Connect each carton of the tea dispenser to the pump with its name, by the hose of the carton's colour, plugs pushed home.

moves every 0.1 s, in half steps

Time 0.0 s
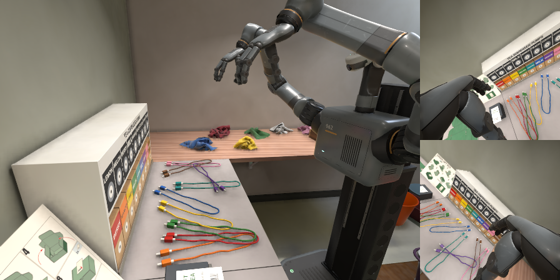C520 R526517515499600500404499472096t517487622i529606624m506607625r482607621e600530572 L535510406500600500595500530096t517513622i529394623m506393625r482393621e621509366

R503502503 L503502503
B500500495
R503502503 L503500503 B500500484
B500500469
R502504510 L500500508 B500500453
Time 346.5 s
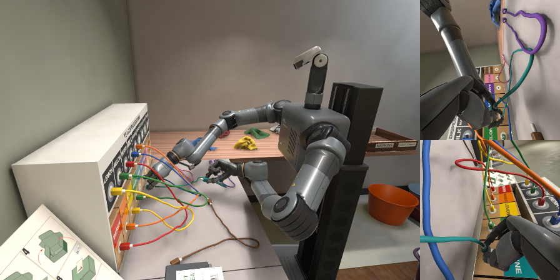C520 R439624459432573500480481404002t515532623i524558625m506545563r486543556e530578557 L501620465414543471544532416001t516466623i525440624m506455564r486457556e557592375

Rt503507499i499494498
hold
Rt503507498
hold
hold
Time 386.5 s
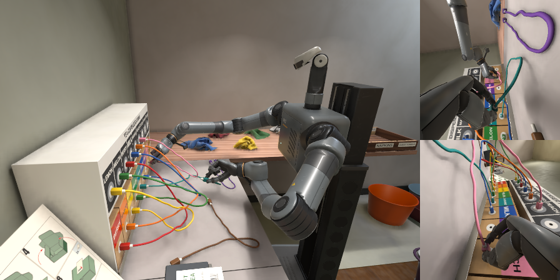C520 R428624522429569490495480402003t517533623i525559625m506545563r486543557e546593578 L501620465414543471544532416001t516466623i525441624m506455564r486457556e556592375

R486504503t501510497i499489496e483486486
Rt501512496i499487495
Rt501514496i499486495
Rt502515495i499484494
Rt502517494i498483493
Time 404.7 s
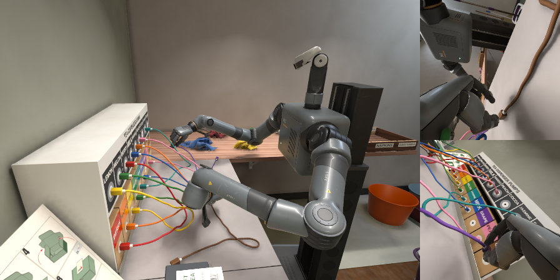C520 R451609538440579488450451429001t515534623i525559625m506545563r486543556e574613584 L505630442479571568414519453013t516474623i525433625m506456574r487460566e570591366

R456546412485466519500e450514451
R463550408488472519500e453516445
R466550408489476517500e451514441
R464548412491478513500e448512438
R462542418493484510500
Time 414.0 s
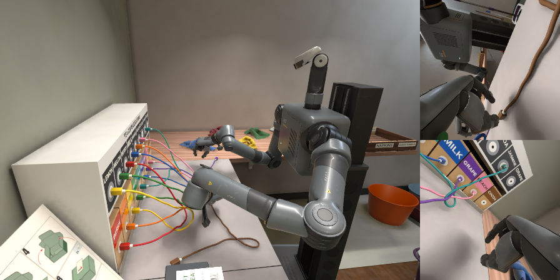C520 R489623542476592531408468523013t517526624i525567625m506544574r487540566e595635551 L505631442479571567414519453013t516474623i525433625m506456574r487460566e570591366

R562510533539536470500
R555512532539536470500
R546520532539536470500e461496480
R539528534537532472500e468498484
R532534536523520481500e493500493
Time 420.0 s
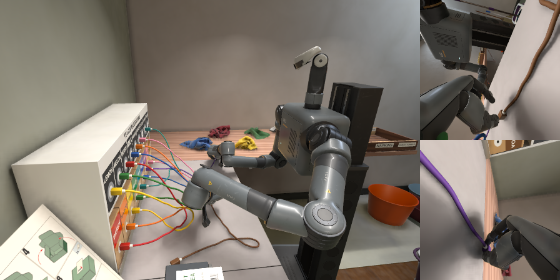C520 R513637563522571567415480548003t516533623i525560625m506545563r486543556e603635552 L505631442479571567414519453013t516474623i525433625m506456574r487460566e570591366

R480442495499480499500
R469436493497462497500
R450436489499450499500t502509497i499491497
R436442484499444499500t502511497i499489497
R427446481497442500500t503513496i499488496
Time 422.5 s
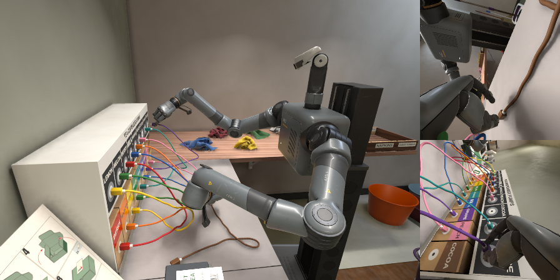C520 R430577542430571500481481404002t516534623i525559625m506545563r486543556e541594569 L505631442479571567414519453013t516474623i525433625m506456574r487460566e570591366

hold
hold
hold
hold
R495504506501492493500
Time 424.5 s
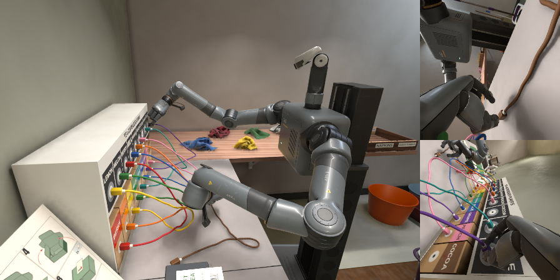C520 R425577542439579490493483402002t517534623i525559625m506545563r486543556e533578565 L505630442479571567414519453013t516474623i525433625m506456574r487460566e570591366

hold
hold
R494504500500500506500t503521492i498480491
R492506500500498511500t503523491i498478490
R485506505499492513500t503524491
R475506507498484511500i498477490
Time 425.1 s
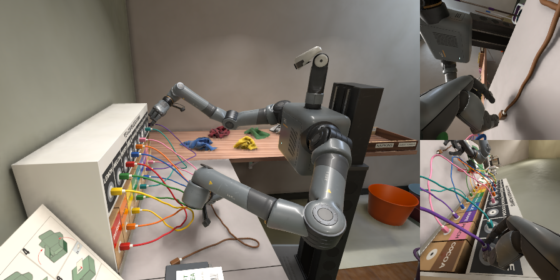C520 R425577543435575489496482402001t516534623i525559625m506545563r486543556e533580565 L506630442479571567414519453013t516474623i525433625m506456574r487460566e569591366

R466506504499480507500i498477489 L497504500
R459508506499482504500
R455510507500486503500
R456510506500492503500
hold
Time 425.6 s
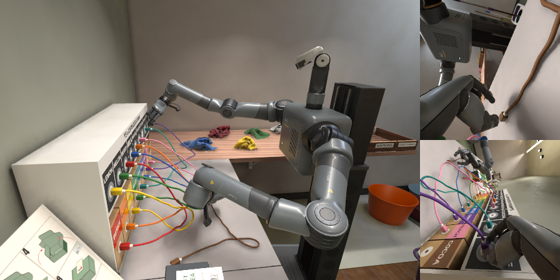C520 R422577543436573478512481403000t519537623i525562625m506545563r486543556e528561559 L506630442479571567414519453013t516474623i525433625m506456574r487460566e570591366

hold
R479512502501508501500
R491510497500516500500
R501510496499522501500
R507508498497520503500
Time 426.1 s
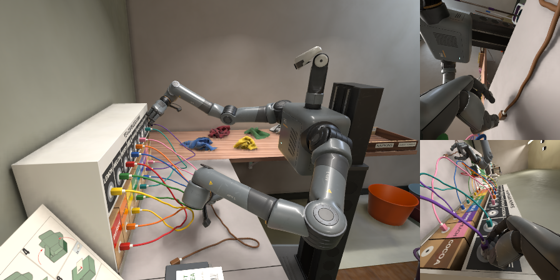C520 R422577542434574485503482402000t517537623i525561625m506545563r486543556e531575564 L505630442479571567414519453013t516474623i525433625m506456574r487460566e570591366

R508504497499516501500 L497504503
R508502497500510500500t506522491
R507502498500504500500
hold
R506502503 L503500503
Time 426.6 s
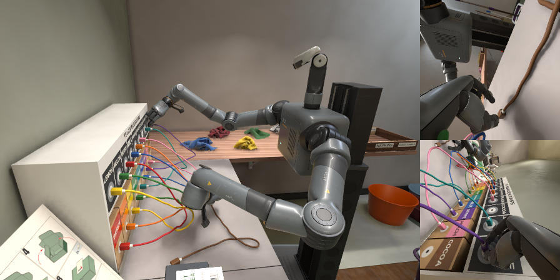C520 R423578542432573490495482402000t514536623i525560625m506545563r486543556e534582565 L505631442479571567414519453013t516474623i525433625m506456574r487460566e570591366

hold
R506502500t508523490i498477489
hold
Rt509522491
hold
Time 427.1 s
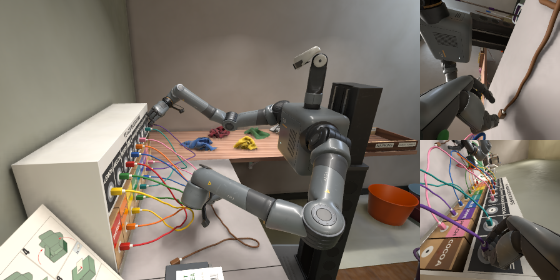C520 R423578542432573490495482402000t515536623i525560625m506545563r486543556e534582565 L505631442479571567414519453013t516474623i525433625m506456574r487460566e570591366

R497502500
R484502499
R483502501
hold
R492506500 L497504500
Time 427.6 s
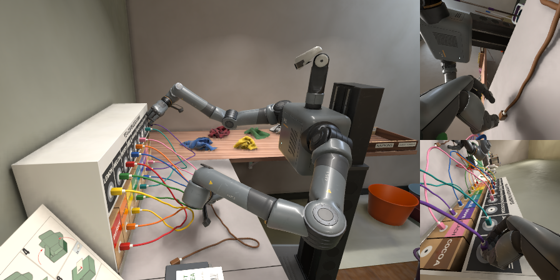C520 R422577542433573490495482402001t518535623i525560625m506545563r486543556e533579564 L506630442479571567414519453013t516474623i525433625m506456574r487460566e569591366

R500506500 L497504500
R503506503
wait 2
L500502503
Rt507524490i498477490
R500504503 L499502504
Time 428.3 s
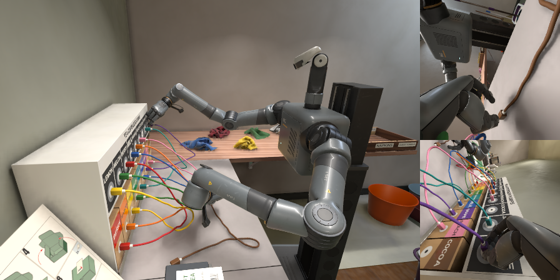C520 R422577542432573490495482402001t517535623i525560625m506545563r486543556e533581565 L505631442479571567414519453013t516474623i525433625m506456574r487460566e570591366

Rt507522491i498479491 L500502503
Rt503510497i499490497 L507500484496496504500
Rt500499500i500500499 L517494458489488512500
Rt500499500i500501500 L523484434485480516500
Rt500498500i500501500 L524474418482476519500e597412446
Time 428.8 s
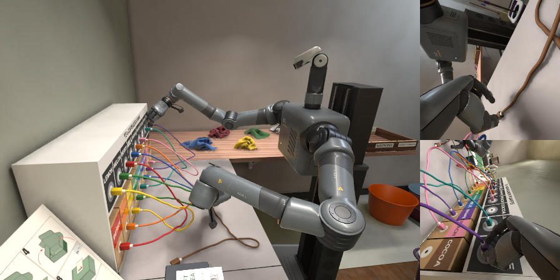C520 R422578542432573490495482402004t516533623i525561625m506545563r486543556e533581565 L508629433469573560417510445013t516474623i525433625m506456574r487460566e579585360

R507498504t501499500i500502500 L521464413484476518500e597392454
R517492505t501497500i500503500 L518458413485476516500
R521490503t501494500i501504500m500499505r500499505 L512462429489480512500
R521492501t500494500m500498507r500497506 L507472452493486507500e544412500
R520496499t500497500i500502500m500499508r500498508 L502480463495490506500e526422508
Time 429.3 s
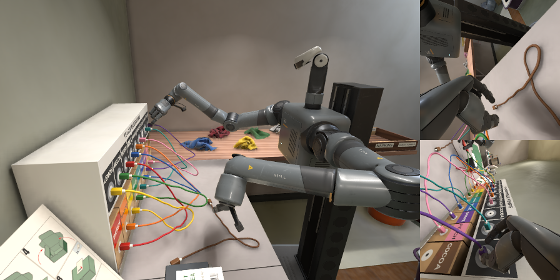C520 R427575542432573490495482402012t517527623i525565625m506544567r487541560e535584567 L512619412448574544429492430013t516474623i525433625m506456574r487460566e597556353

R518498498m500500506 L499484466495492506500e530452506
R521496498m500500505r500500504 L500482467495490506500e540504499
R540494483504508490500m500500503 L505472450493482507500e577564490
R562494462511520480500 L512460426491470513500e604590493
R576502442513524477500 L513460419491458516500
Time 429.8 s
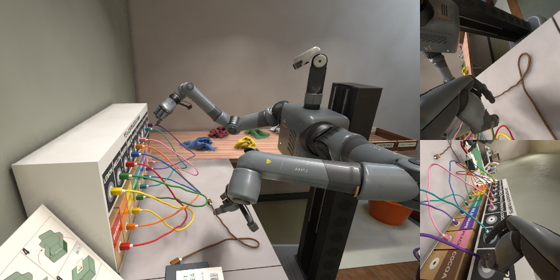C520 R434574539436576495490484402013t517526623i525566625m506543574r487540566e539590570 L512613402440572534438485423013t516474623i525433625m506456574r487460566e611558354

R575512428513524480500 L513466430492450517500
R572526422512524481500 L507482454495446514500
R569530423509524484500 L499496477499446513500e573546524
R570532425508524486500 L487510493505446510500e552542521
R570532425508526486500 L477518498510446510500e535544519
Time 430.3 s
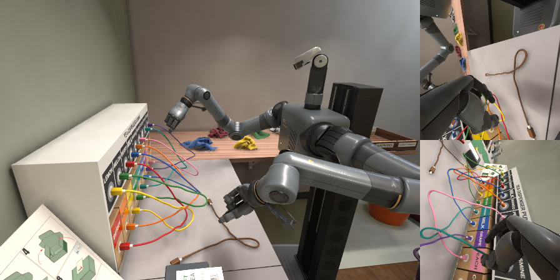C520 R457579518452586519464500407013t517526623i525566625m506543575r487540566e543599568 L513607386423563495487477404013t516474623i525433625m506456574r487460566e632569358

R570532425508530488500 L467528500516448507500e513528509
R571536427508532491500 L458536502520448505500e496520502
R574538429508534494500 L448542506521450503500e480522495
R575538434507538498500 L444544508524452503500e470546497
R573542434507538501500 L445546503527452503500e469580507
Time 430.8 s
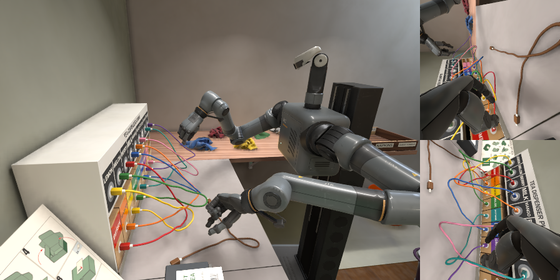C520 R477588499466586538437509423013t517526623i525566625m506543575r487540566e543603561 L502616384428563470534494406013t516474623i525433625m506456574r487460566e629575358

R567546428506538505500e476506420 L446546502530452503500
R558548423506536508500 L448544500531456502500
R552552420505534510500 L450546498531458502500
R545554413503532511500e451446432 L453548495521472501500
R541554412503528514500e418374453 L456548495
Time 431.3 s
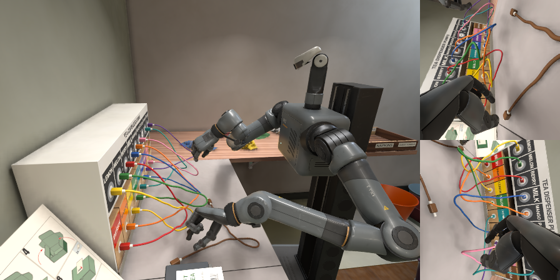C520 R493600477474582552415506447013t517526623i525566625m506544575r487540566e539603547 L489627381440571462567518427013t516474623i525433625m506456574r487460566e619606369

R532556418503528514500e414344437 L470532497
R528560420503528514500e438360393
R527558416503528514500e467390360
R527556416502526515500e494420342 L502502504
R525562420502530521500e521440328 L500504503500500500500
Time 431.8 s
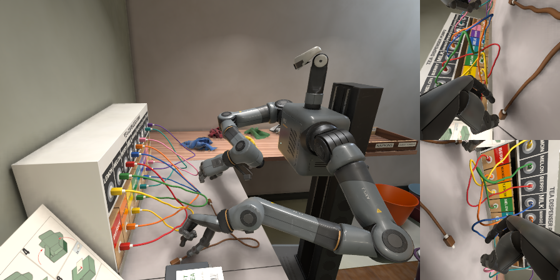C520 R500614456476576561405496468013t517526623i525566625m506544575r487540566e526572527 L486631380440571462567518428013t516474623i525433625m506456574r487460566e616608369

R524568430502532527500e545458326
R518566457499524521500e549480360 L500502506
R511556485499512510500e539494414
R503538503497504503500e526504448
R502520507e520508461
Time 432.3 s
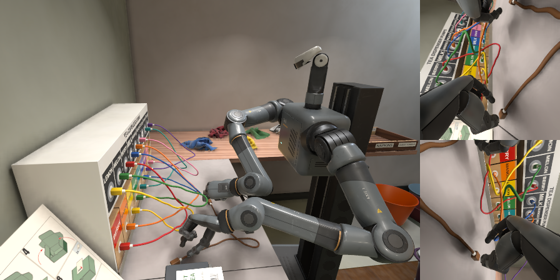C520 R505630443477570567403480488013t517526623i525566625m506543575r487540566e532565503 L486631380440571462567518428013t516474623i525433625m506456574r487460566e616608369

hold
hold
hold
hold
hold
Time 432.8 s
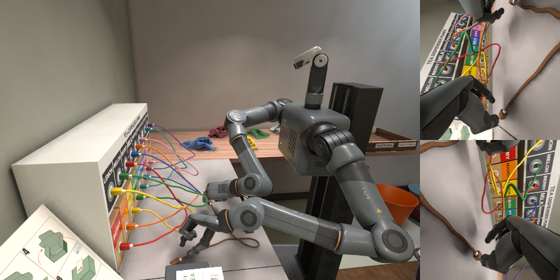C520 R505631444477571567403481487013t517526623i525566625m506543575r487540566e532565503 L486631380440571462567518428013t516474623i525433625m506456574r487460566e616608369

R499502504
R497506509
R494516524
R490524537
R490526537497500500500
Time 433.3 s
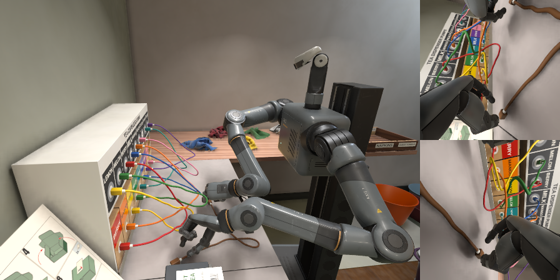C520 R504633447477571567403481487013t517526623i525566625m506543575r487540566e530566506 L486631380440571462567518428013t516474623i525433625m506456574r487460566e616608369

R494524530
R495522520
R498518511e513528477
R497512506e515532475
R500508506e513522477
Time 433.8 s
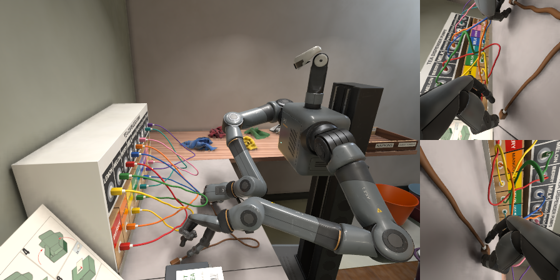C520 R503638451477572566403481488012t516526623i525566625m506543575r487540566e530570510 L486630380440571462567518428013t516474623i525433625m506456574r487460566e616608369

Re513516474
hold
Rt502499501
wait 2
Rt503498501
L493508502500498500500
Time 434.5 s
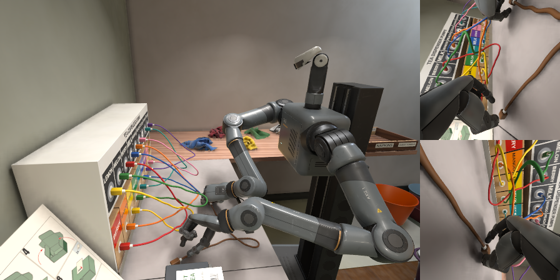C520 R503638451477572566403481488011t516527624i525566625m506543575r487540566e529571510 L486630380440571462567518428013t516474623i525433625m506456574r487460566e616608369

L480520495500494500500
Rt503497500 L469528493500490500500
L469530493499490499500
Rt504497500 L476528494499492499500
L486526498
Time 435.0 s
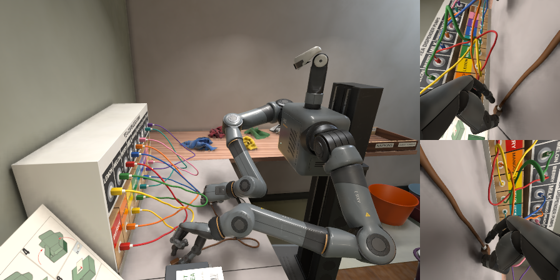C520 R503638451477572566403481488012t516526623i525566625m506543575r487540566e529571511 L479637377443571458572518433013t516474623i525433625m506456574r487460566e610614374

L494520500500498500500
Rt504497501 L497512503
L497508503
hold
hold
Rt504497501
Lt501500501
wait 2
L499506504t500496500i499505500
